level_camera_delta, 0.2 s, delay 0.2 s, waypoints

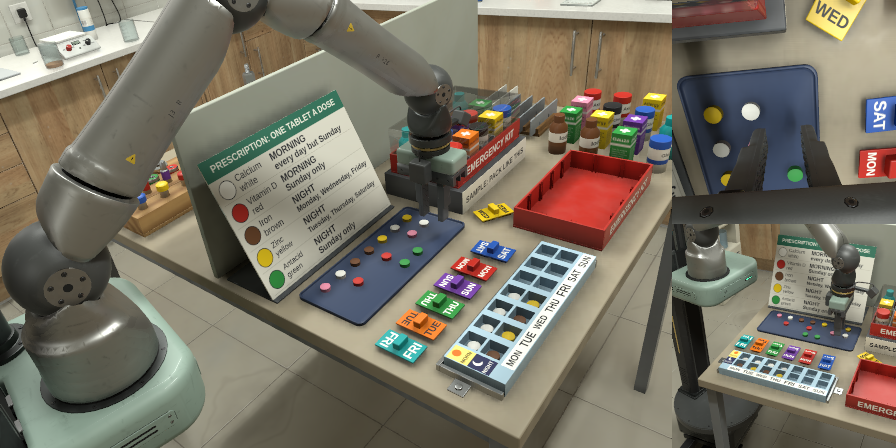R 103 539 866, 0 100 0, 76 0 -65, 28. Camera 1412, -7 53 85, 99 13 0

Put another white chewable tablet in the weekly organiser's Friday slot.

R486514531500500500500
